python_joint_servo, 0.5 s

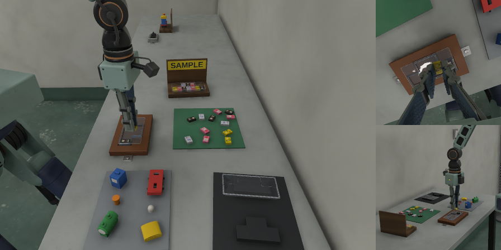R joints -29 23 1 129 0 27 19, 351 181 869, 1 1 -100, 18 -98 -1, 15. Torso joints 350. Camera 661 -300 1272, -24 76 -60, 95 30 0
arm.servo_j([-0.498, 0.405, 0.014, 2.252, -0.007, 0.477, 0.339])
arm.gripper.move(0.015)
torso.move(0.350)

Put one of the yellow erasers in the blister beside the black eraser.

arm.servo_j([-0.462, 0.421, 0.046, 2.313, -0.046, 0.401, 0.219])
arm.gripper.move(0.013)
